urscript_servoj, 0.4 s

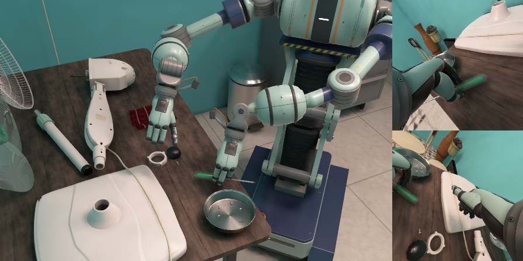R joints 55 53 -46 91 52 -71 14, 638 -372 141, 1 -16 -99, 98 20 -2, 0, tips 65 96 80, 22 61 92, 5 63 97, -12 59 92. L joints 72 -15 -91 49 38 -68 91, 630 -184 34, 3 -17 -99, -98 -21 1, 14, tips 15 -31 124, 24 -60 125, 7 -61 125, -10 -43 56. Torso joints 346. Camera 1496 97 982, -71 -29 -64, -38 93 0
servoj([0.9630, 0.9317, -0.7971, 1.5952, 0.9052, -1.2463, 0.2365]) # right
rq_move(255) # right
set_thumb([0.065, 0.096, 0.080]) # right
set_index([0.022, 0.061, 0.092]) # right
set_middle([0.005, 0.063, 0.097]) # right
set_ring([-0.012, 0.059, 0.092]) # right
servoj([1.2651, -0.2565, -1.5958, 0.8638, 0.6559, -1.1832, 1.5900]) # left
rq_move(217) # left
set_thumb([0.015, -0.031, 0.124]) # left
set_index([0.024, -0.060, 0.125]) # left
set_middle([0.007, -0.061, 0.125]) # left
set_ring([-0.010, -0.043, 0.056]) # left
set_torso([0.346])

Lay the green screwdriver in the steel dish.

set_index([0.022, 0.062, 0.093]) # right
set_middle([0.005, 0.064, 0.098]) # right
servoj([1.2532, -0.2611, -1.5995, 0.8488, 0.6470, -1.1710, 1.5901]) # left
rq_move(255) # left
set_thumb([0.018, -0.050, 0.117]) # left
set_index([0.021, -0.049, 0.121]) # left
set_middle([0.006, -0.053, 0.122]) # left
set_ring([-0.010, -0.043, 0.055]) # left
